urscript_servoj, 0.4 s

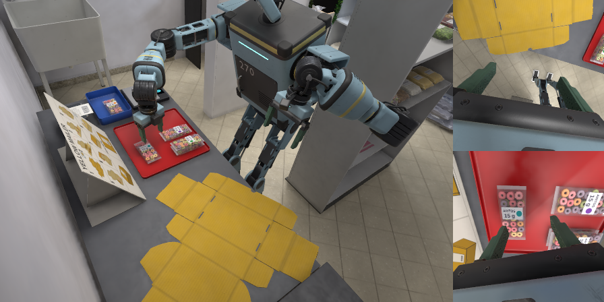R joints 101 13 -91 66 86 -86 131, 573 -72 946, -1 0 -100, -98 -22 1, 75. L joints 117 81 -68 132 103 -104 53, 337 356 1156, 21 -1 -98, -1 -100 1, 110. Torso joints 474. Base. Camera 916 718 1734, -48 -50 -72, -77 63 9
servoj([1.7710, 0.2313, -1.5856, 1.1536, 1.4997, -1.4967, 2.2781]) # right
rq_move(81) # right
servoj([2.0365, 1.4158, -1.1917, 2.3124, 1.8024, -1.8124, 0.9195]) # left
rq_move(0) # left
set_torso([0.474])
set_base([0.000, 0.000, 0.0000])

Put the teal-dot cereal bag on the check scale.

servoj([1.7682, 0.1437, -1.5699, 0.9581, 1.4922, -1.4940, 2.4515]) # right
servoj([2.0366, 1.4168, -1.1914, 2.3122, 1.8032, -1.8118, 0.9185]) # left
